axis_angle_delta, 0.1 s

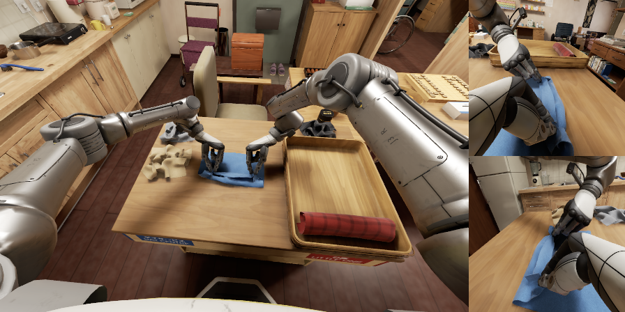R 557 -44 31, -64 5 -77, 9 100 0, 0, tips 18 47 134, 17 62 136, 7 48 67, -11 46 60. L 556 114 32, -64 -6 -77, -9 100 0, 0, tips 17 -40 135, 18 -55 135, 7 -48 68, -11 -47 60. Base. Camera 134 6 637, 63 4 -78, 7 -100 0

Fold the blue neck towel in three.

right position: -0.1 -0.1 0.0; rotation: 0.61 0.79 -0.03 0.3; gripper: 0.0; thumb: 0.5 3.6 -2.0; index: 0.7 -3.8 -2.1; middle: 0.0 0.0 0.0; ring: 0.0 -0.1 0.0
left position: -0.1 0.0 0.0; rotation: -0.04 1.00 0.07 0.2; gripper: 0.0; thumb: 0.5 -3.9 -2.0; index: 0.8 3.7 -2.3; middle: 0.0 0.0 0.1; ring: 0.0 0.0 0.0
base: 0.0 0.0 0.0
